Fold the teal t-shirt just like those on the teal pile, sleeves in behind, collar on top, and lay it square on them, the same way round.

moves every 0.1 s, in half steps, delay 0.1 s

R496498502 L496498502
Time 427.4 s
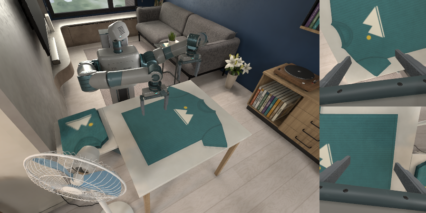C544 R501683429500600500406500465128e416630431 L557672506500600501406500465128e587632580

R483496502
R463494503
R439490504500498500500
R420486507
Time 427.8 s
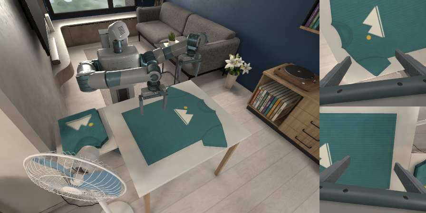C544 R498683429500600500406500465128e415629430 L557672506499600501406500465128e587632580

R407484507500496500500
R399484509500496500500
R390482509500496500500
R381482509
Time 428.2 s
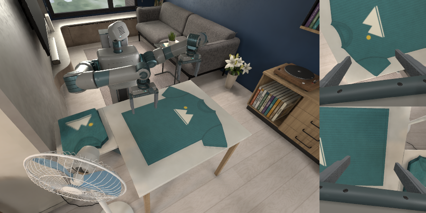C544 R484681430500600499407500464128e402628426 L557672506499600501406500465128e587632580

R373480511501496502500e385492486
R366480510503496501500e381492491
R363478509501494502500
R360478511
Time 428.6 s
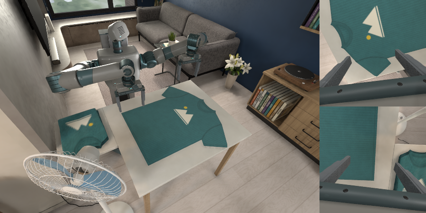C544 R464678431501600499408500462128e383627424 L557672506499600501406500465128e587632580

R357478510501494502500 L498498501
R355478511
R355478511503496501500e367502521
R355478511501496502500e362486537
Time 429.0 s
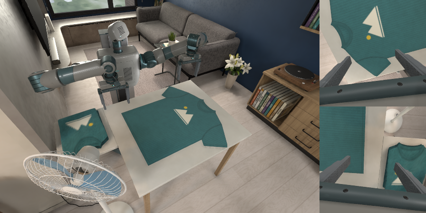C544 R442675433501600499409500459128e362628424 L557672506499600501406500465128e587632580

R358478512501494502500e363486545
R358478512e371500546
R362480512501496502500e379514544
R366480510503496501500e384520546
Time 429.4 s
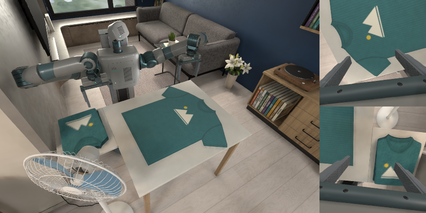C544 R420671434501600499410500457128e340626430 L557672506499600501406500465128e587633580

R374480508501496502500e389510554
R496500500500500500500
hold
hold
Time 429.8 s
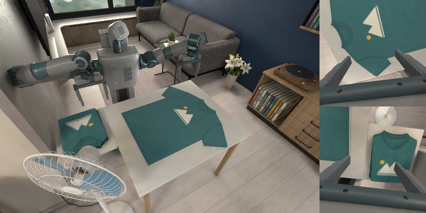C544 R414670435500600499410500456128e332627433 L557672506500600501406500465128e587632580

hold
hold
R499500503500508500500
R503502505498514501500
R507504510496522502500
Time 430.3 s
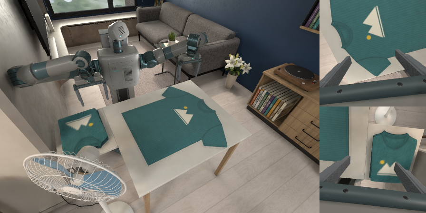C544 R414671435500600499410500457128e332628433 L558672506499600501406500465128e587632580

R511506512496526502500
R516508514494530501500
R516508514494534501500
R516508514494536501500
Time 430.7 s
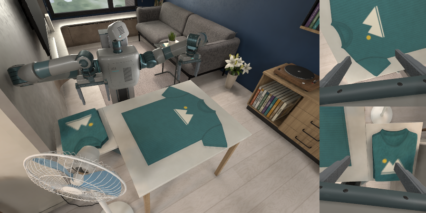C544 R416672436499600497404498471128e334626433 L557672505500600501406500465128e587632580

R514508515495540503500e521476503
R517510516495542503500e526474503
R518510518495542503500e529472503
R519510520492544502500e530472502
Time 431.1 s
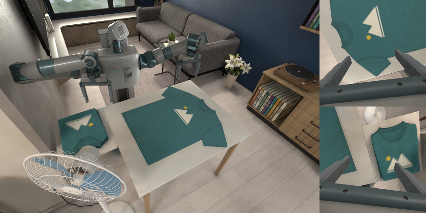C544 R419674439496600494400496493128e337622433 L557672506500600501406500465128e587632580

R519512520492544502500e533472503
R519512520492546502500e536472504
R519512520495548503500e536472504
R519512520494548501500
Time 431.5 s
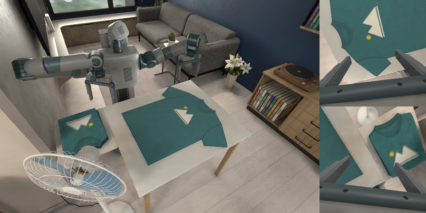C544 R422676442493599491402495518128e342617434 L557672506500600501406500465128e587632580

R519510520492548502500
R520510521492548502500
R520512521493548504500
R520512521493548504500
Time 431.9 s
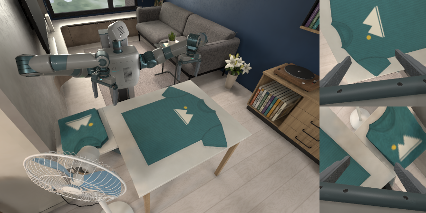C544 R426678445489599490410495543128e349612435 L557672506500600501406500465128e587632580

R519512520493548504500e545470509
R517512520494546501500e542470512
R517510520494544501500
R517510520494542501500
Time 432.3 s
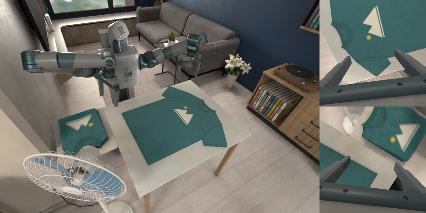C544 R429680448484598490425495566128e356607436 L557672506500600501406500465128e587632580

R516510519494542501500
R516510519495540503500
R515508517495538503500
R513508516495534503500
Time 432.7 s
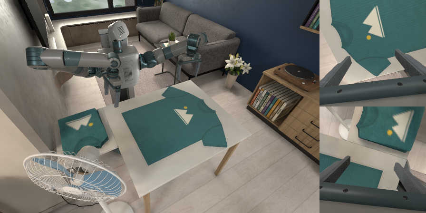C544 R432681451481598490442497581128e362604438 L557672506500600501406500465128e587632580

R512506514494532501500
R510506515496528500500
R508504512496524500500
R506504508498516501500
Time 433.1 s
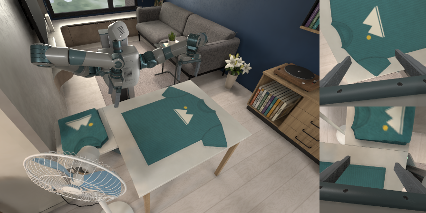C544 R434683453478597491457499590128e367601440 L557672506500600501406500465128e587632580

hold
R499500503500504500500
Re500496504
hold
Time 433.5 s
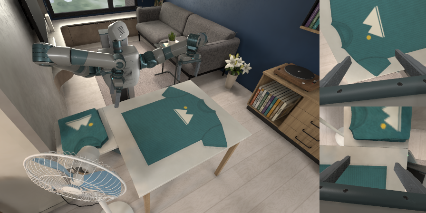C544 R435683453477597492462499593128e369600440 L557672506500600501406500465128e587632580

hold
hold
B499503501
B495512505
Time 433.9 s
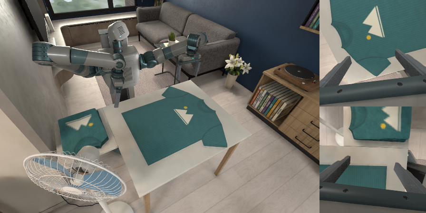C544 R435683453477597492462499593128e369600441 L557672506500600501406500465128e587632580

B488524510
B482536514
B478546517
B474553520
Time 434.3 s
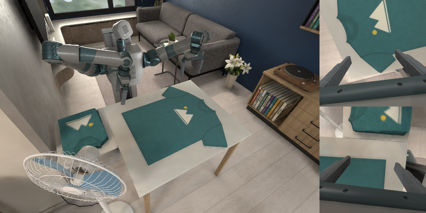C544 R446683462478597491459499591128e379599447 L567672518500600501408500462128e593632591

B472557522
B472557523
B474554522
B476549519
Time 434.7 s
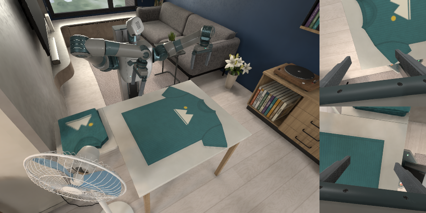C544 R471683484478597490454499589128e403599463 L588672547499600500410500456128e608633620

B480541516
B486530512
B492517507
hold
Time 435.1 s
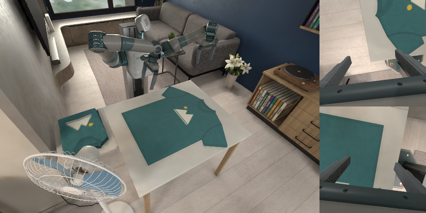C544 R486683499478597488450499587128e421600476 L600672567499600500412499452128e618632642

hold
hold
hold
hold
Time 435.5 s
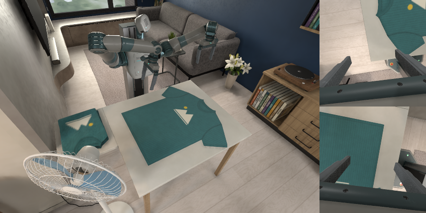C544 R486683498479597489450499587128e422600477 L600672566500600501412500452128e619632644

hold
hold
hold
hold
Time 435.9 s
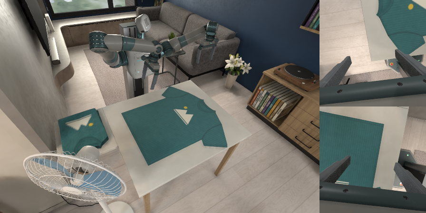C544 R486683498479597489450499586128e423599477 L600672567499600500412500452128e619632645

hold
hold
R493506495500500500497 L496508497500506500497
R486516489501500497493 L494518492500514500493e508512489
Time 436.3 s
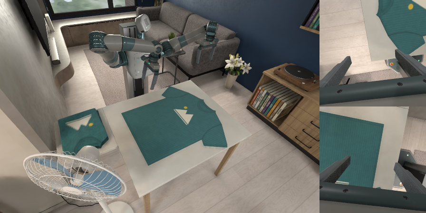C544 R486683498479597489450499586128e423600477 L600672567499600501412500452128e619632645

R480524483 L491528487500520500500e512520480
R478530480502500495496 L491534482500524500489e516526478
R477532478 L491538482500526500500
R475536477503500496495 L491542482500530500484
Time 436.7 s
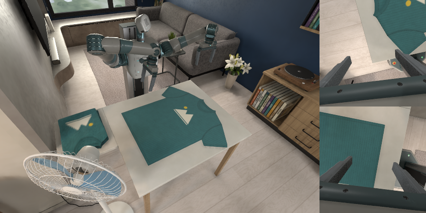C544 R484687496480597489450499587117e420602475 L600677565499600501407500462123e621635643

R471540474503500496500 L490546480500532500500
R470542472502502495495 L489548479499534498495
R468544472502502495500 L489552474499536498500
R468546469504502494494 L487554475497538499494
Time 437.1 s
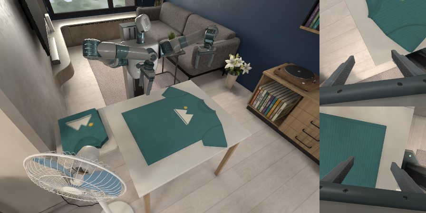C544 R480694491482598491450499587107e414607471 L598684562500600501402500479107e622637640

R466548468504500494500 L489556474498540501500
R465550466504500494494e452542480 L488558472498540501494
R465550466502500495500 L488560472500542500500
R465552466502500495494 L487562471500542500494
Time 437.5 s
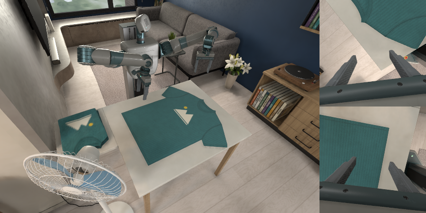C544 R475701486485599493451499587095e407614467 L597694557500600501400500501095e624639637

R464552464502500495500 L487562471500544500500e507504470
R463554463503502492494 L487562471497544499494e505502470
R463554463 L487562471497544499500
R462554465504502494494 L487562471497544499494
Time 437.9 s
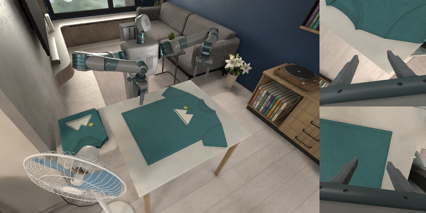C544 R470710480489599494451499587083e399621464 L595704552500600501403500525083e625640632

R462552465502500495500 L487564471500542500500
R464552464504500494494 L488564472500542500494
R464552464503500492500 L488562472500542500500
R465552466504502494495e447548498 L488560472497542499495
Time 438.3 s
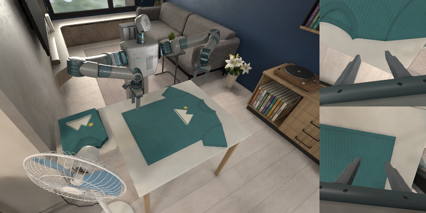C544 R464719474492600496451499587071e390629463 L594714547500600501412499547071e626641626

R466550468502502495500e455542500 L488558472497542499500
R468548467502500495495e456538502 L489558474497540499495
R468546469502500495500 L489556474500538500500
R468544469502500495495 L490554476500536500495
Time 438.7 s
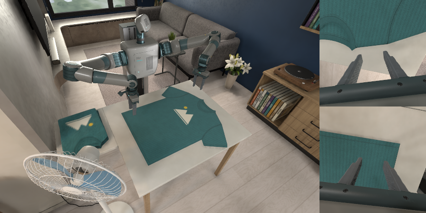C544 R459727469495600498452499587061e382636462 L592724543500600500424500566061e627644620

R470542472502500495500 L490550476500536500500
R473540473502502495497 L491548478498534501497
R475536477 L492544479497530499500e501508466
R477534478500502496497 L493540481497528499497
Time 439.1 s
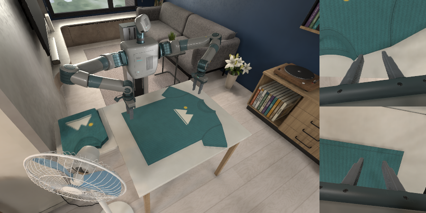C544 R454734464498600499452499588053e375642463 L591732539500600501439499579053e628646614

R478530480500500496500 L495536485499526498500
R482526482 L494532488500522500500
R486518487 L495520491
L495510496498508501500
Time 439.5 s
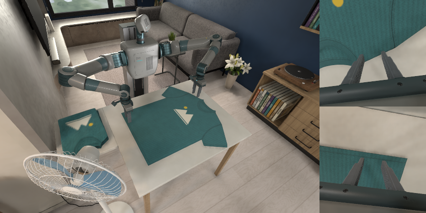C544 R451739461500600500452500588050e370647464 L590738536500600500450500587050e628647609

R497502499500500500500
hold
R499498503 L499498503500500500500
hold
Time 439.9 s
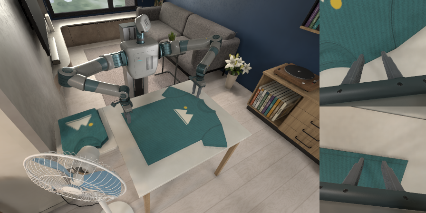C544 R451740460500600500452500588050e369648465 L590739536500600500452500588050e628647608

hold
hold
R499496503
L499496503
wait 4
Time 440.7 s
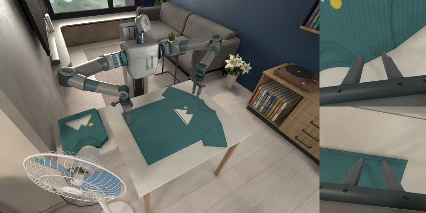C544 R451739460500600500452500588050e369648465 L590739536500600500452500588050e628647609

R498508501 L497508499
R498516501 L496518500e503518487
R498524501 L496524500e504524491
R499524503 L498524501e504530491
R499520503 L498520501
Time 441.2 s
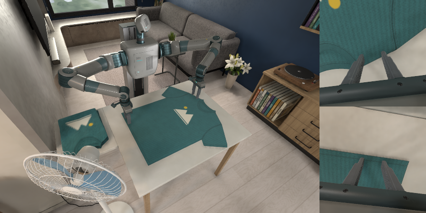C544 R451742460500600500452500588050e370649464 L589742536500600500452500588050e628649608

R499516503 L498516501
R499512503 L500512500
R498510501 L500508500
hold
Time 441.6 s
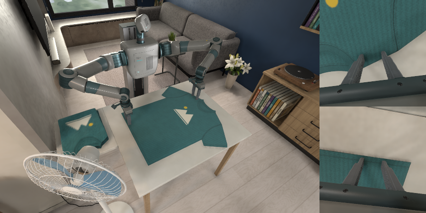C544 R451744460500600500452500588050e370650464 L589745536500600500452500588050e629652607

hold
hold
R498506501500500500493 L499504503500500500493
R498504501500500500490 L499504503500500500490
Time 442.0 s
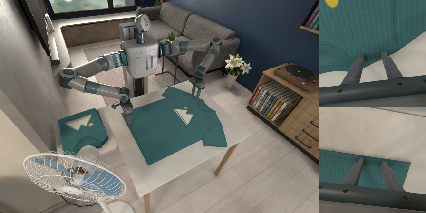C544 R451744460500600500452500588048e370650464 L589745536500600500452500588050e629652607

R498504501500500500493 L499504503500500500490
L499504503500500500497
hold
R499504503500500500494 L499504503500500500493
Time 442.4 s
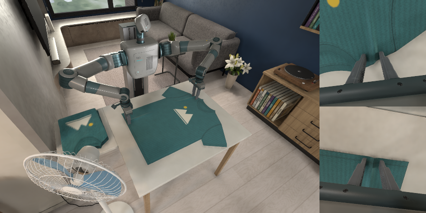C544 R451744460500600500452500588037e370650464 L589745536500600500452500588038e629652607

hold
R499504503500500500493 L499504503502500499493
hold
R498504501502500499494 L501504502502500499494
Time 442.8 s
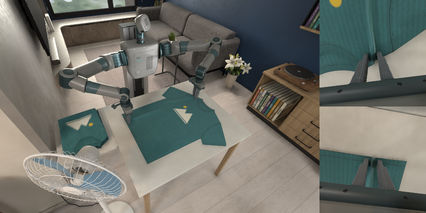C544 R451744460500600499452500588025e370650463 L589745536500600500452500588025e629652607

hold
hold
L499504503
hold
R498504501500500500493 L499504503500500500493
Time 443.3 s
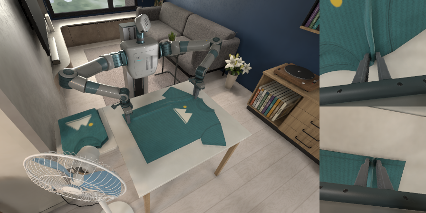C544 R451744460500600500452500588020e370650464 L589745536500600500452500588019e629652607

hold
hold
hold
R496504502500500500495 L499504503500500500495
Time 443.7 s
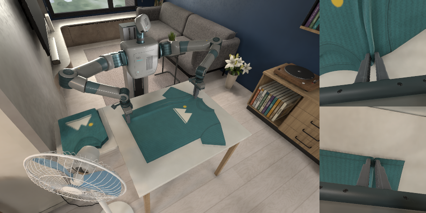C544 R451744460501600500452500588014e370650464 L589745536500600500452500588013e629652607

hold
hold
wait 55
R499494498 L502492499
R500482496 L503482496
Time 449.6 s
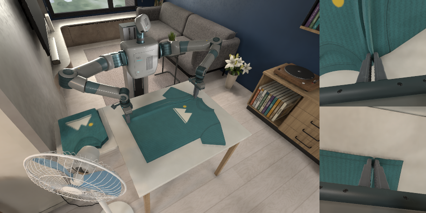C544 R451744460501600500452500588009e370650464 L589745536500600499452500588008e629652607

R504470491501500502495e509480500 L507468492
R506460486e512472501 L507458487500500500495
R509452482e512472501 L510452484
R511448477 L512448480
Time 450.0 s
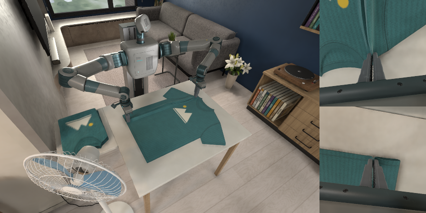C544 R452740459500600500452500588005e370648464 L590740534500600500452500588004e629651608

R513444473 L516444474
R514442470 L517442471
R517438467 L519438468
R517436462 L520436465501500497500e490464476
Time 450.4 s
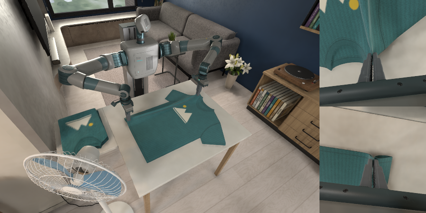C544 R454731454500600501452499588005e371644464 L593732530499600500452500588004e628648607

R520434461 L523432461
R521432458 L524432459
R524430454e529468496 L524430454
R526428453e534464496 L526430453
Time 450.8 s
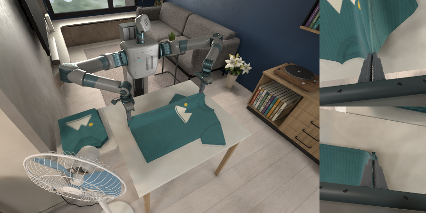C544 R457721448500600501452499588005e374640464 L597721524500600500452500588004e626642603

R526428451498500501500 L526428451
R527430448 L528428450
R527430448 L528428450
R527430448 L527428448
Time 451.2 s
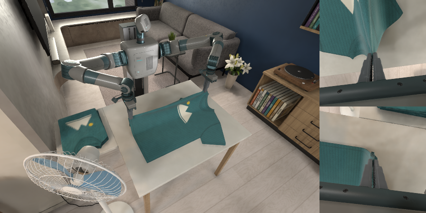C544 R461710440500600501452499588005e379635464 L601710516500600500452500588004e624638598

R527430448 L527430448e479468455
R527432448 L527432448e477468455
R528434450 L528434450
R528436450497500499500 L528436450
